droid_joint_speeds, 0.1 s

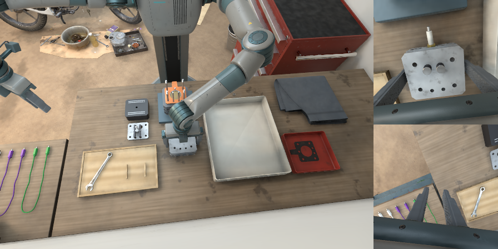R joints 126 67 -115 94 -76 97 -124, 559 -511 226, 0 0 -100, 52 85 0, 33. L joints 96 8 -108 72 -79 75 -118, 682 -11 24, 0 0 -100, 2 100 0, 128. Torso joints 670. Base. Camera 973 -44 813, -43 7 -90, 12 99 2

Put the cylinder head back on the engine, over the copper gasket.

[0.00, 0.00, 0.00, 0.01, 0.00, 0.00, 0.00, 0.74, 0.00, 0.00, 0.00, 0.01, 0.00, 0.00, 0.01, 0.20, 0.000, 0.000, 0.000, 0.00]
